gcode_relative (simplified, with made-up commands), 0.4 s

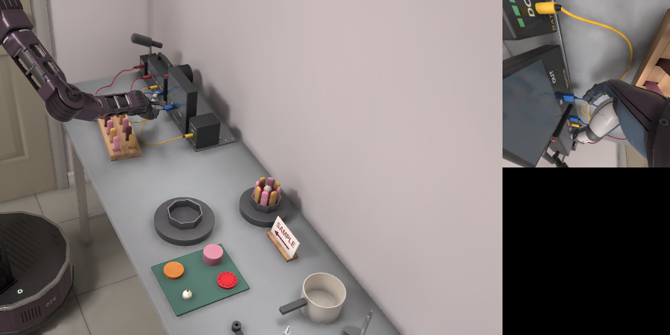R 444 -415 109, 94 32 -5, -7 4 -100, 56, tips 12 5 104, 20 74 105, 6 74 105, -8 34 52, -18 33 48. Base. Camera -884 -1508 1295, 68 35 -64, 54 -84 11

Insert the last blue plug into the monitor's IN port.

G91 G1 X-1.9 Y1.7 Z5.0 A0.0 B0.0 C0.0 S56.0
M100 (ring) 0.0 0.0 2.1
M100 (little) 0.8 0.0 0.9
